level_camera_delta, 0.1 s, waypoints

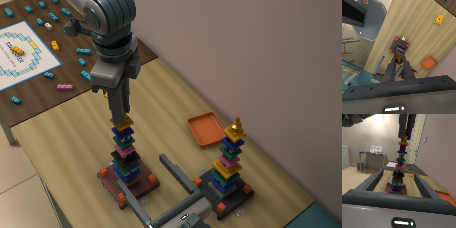R -45 777 496, -60 1 80, 80 0 60, 107. L -91 642 560, 1 100 0, 26 0 97, 23. Camera 1674, 2 75 66, 100 -2 0

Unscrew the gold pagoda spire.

R500500500 L498500500499383501490
